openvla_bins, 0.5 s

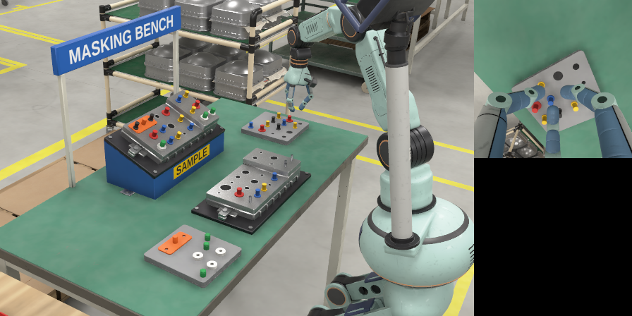R 206 -183 2151, -4 89 45, -100 -3 -3, 25, tips 0 -21 146, 18 10 147, -18 10 147. Base. Camera 949, 4 -88 -46

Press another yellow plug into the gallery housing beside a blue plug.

133 151 168 127 138 134 45 128 128 128 128 128 128 128 128 128 128 128 128
